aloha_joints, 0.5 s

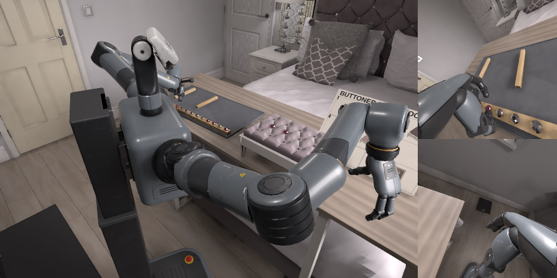R joints 102 100 -90 111 101 -96 120, 514 -393 243, 2 45 -89, 0 -89 -45, 96, tips 17 -13 122, 29 102 125, 6 107 124, -18 107 121. L joints 69 138 -107 126 51 -49 95, 322 649 91, 0 0 -100, -34 -94 0, 15, tips 17 -24 108, 26 -68 109, 6 -44 75, -13 -40 67. Torso joints 621. Base. Camera -55 -713 767, 31 77 -56, 92 -38 -2
[1.211, 2.413, -1.873, 2.196, 0.887, -0.847, 1.665, 0.16, 0.017, -0.024, 0.108, 0.026, -0.068, 0.109, 0.006, -0.044, 0.075, -0.013, -0.040, 0.067, 1.776, 1.738, -1.577, 1.933, 1.767, -1.678, 2.101, 1.00, 0.017, -0.013, 0.122, 0.029, 0.102, 0.125, 0.006, 0.107, 0.124, -0.018, 0.107, 0.121, 0.621, 0.000, 0.000, 0.000]

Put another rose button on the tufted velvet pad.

[1.173, 2.379, -1.992, 2.076, 0.803, -0.679, 1.706, 0.16, 0.017, -0.025, 0.108, 0.025, -0.068, 0.109, 0.006, -0.044, 0.075, -0.013, -0.041, 0.066, 1.776, 1.740, -1.577, 1.934, 1.767, -1.678, 2.100, 1.00, 0.017, -0.013, 0.122, 0.029, 0.105, 0.123, 0.006, 0.107, 0.124, -0.018, 0.107, 0.121, 0.621, 0.000, 0.000, 0.000]
